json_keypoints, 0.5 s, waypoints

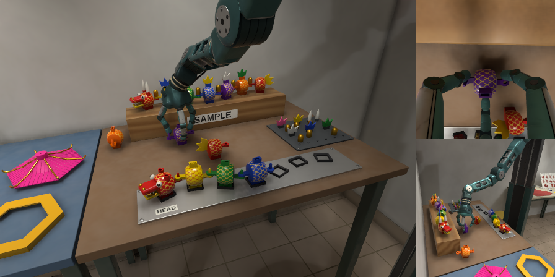R 559 -97 830, 0 -1 -100, -83 -55 0, 66, tips 0 -41 153, 36 21 153, -36 21 152. Base. Camera -40 331 1187, 65 -60 -47, -70 -72 -5
{"arm": {"points": [559.1, -96.4, 950.3, 594.8, -73.4, 830.1, 523.2, -120.8, 830.4], "thumb": [0.0, -41.2, 152.5], "index": [35.7, 20.6, 152.7], "middle": [-35.7, 20.6, 152.1]}, "base": [0.0, 0.0, 0.000]}

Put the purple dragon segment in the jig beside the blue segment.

{"arm": {"points": [558.5, -95.6, 950.7, 590.5, -75.4, 830.6, 527.0, -117.3, 830.7], "thumb": [0.0, -36.0, 152.5], "index": [30.7, 17.6, 152.7], "middle": [-31.7, 18.6, 152.1]}, "base": [0.2, 0.0, 0.000]}
